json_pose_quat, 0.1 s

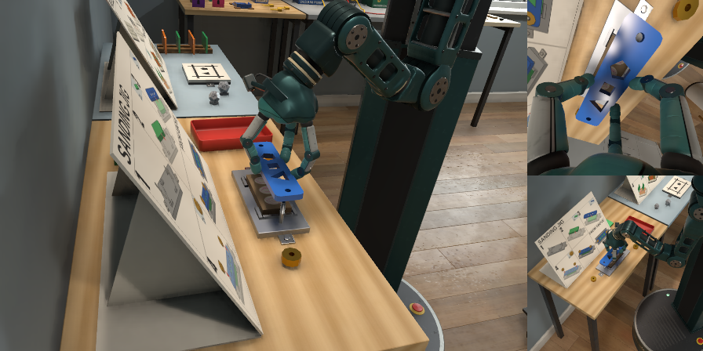R 319 -250 81, 0 0 -100, -47 88 0, 55, tips 0 -43 153, 28 16 151, -28 16 151. Base. Camera 949 -176 432, -85 -14 -51, -21 97 9
{"arm": {"position": [0.319, -0.250, 0.081], "rotation": [0.002, -0.244, 0.970, -0.002], "gripper": 0.055, "thumb": [0.000, -0.043, 0.153], "index": [0.028, 0.016, 0.151], "middle": [-0.028, 0.016, 0.151]}, "base": [0.000, 0.000, 0.000]}

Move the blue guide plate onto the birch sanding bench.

{"arm": {"position": [0.345, -0.227, 0.091], "rotation": [0.005, -0.244, 0.970, -0.005], "gripper": 0.040, "thumb": [0.000, -0.020, 0.147], "index": [0.019, 0.003, 0.146], "middle": [-0.020, 0.004, 0.147]}}
